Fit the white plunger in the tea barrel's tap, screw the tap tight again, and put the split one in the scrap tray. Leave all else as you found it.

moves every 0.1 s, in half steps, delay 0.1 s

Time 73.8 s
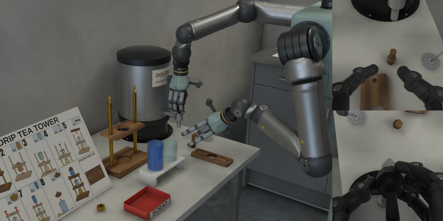C522 R521672681500600500442500419036t500477644i523518645m500530647r477517645e586574708 L542688657446567551569500573027t500523645i523397629m500479647r477404635e622663555

R507500497500610500500t500515495m500480495r500497499e499506502
R506500499500610500500e498500499
R504500498499610502500e500500497
R504500498499610502500e500504500
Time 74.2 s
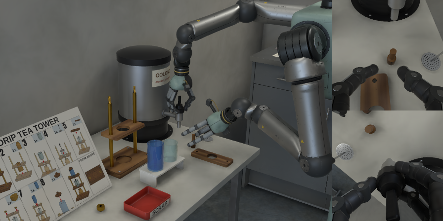C522 R521672681500600500401500488036t500477644i523519645m500530647r477517645e586575708 L542688657446567551569500573027t500523645i523397629m500479647r477404635e622663555

R502500497497610500500
R501500498498610499500e497524498
R501500498500602500500
R502500501500564500500
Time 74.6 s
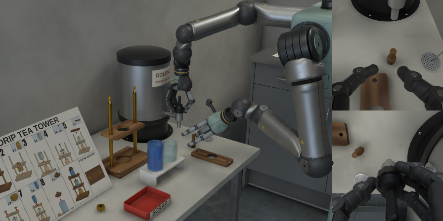C522 R521672680500600500423500564036t500476644i523519645m500530647r477517645e586579708 L542688657446567551569500573027t500523645i523397629m500479647r477404635e622664556

hold
R503500502500504500500
hold
Rt500514495i500496499m500482495r500498499
